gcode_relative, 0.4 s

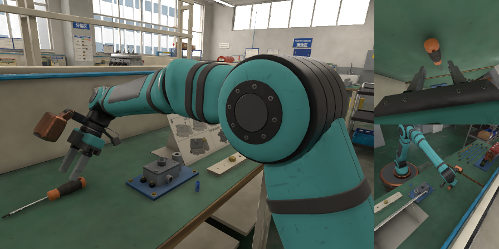R 883 -91 63, 6 58 -81, -100 9 0, 54. Camera 289 212 390, 53 -80 -28, -83 -56 4

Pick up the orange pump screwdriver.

G91 G1 X-0.5 Y0.1 Z-11.4
